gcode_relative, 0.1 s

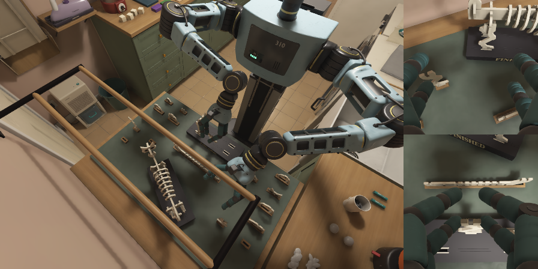R 496 10 1060, 55 0 -83, 0 -100 0, 16, tips 19 -16 131, 19 16 131, -19 18 132, -19 -18 132. L 637 158 1068, 72 -23 -65, -34 -94 -5, 89, tips 19 53 131, 19 -53 131, -19 -53 131, -19 53 131. Base. Camera 778 194 1661, -39 -30 -87, -63 78 1

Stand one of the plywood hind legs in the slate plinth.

T1 G91 G1 X-6.2 Y10.7 Z-3.7 A-0.2 B0.8 C0.0 S16.5
T1 M100 (middle) 0.0 -1.0 -0.1
T2 G91 G1 X11.0 Y13.5 Z-2.5 A-1.0 B-0.9 C3.5 S89.8
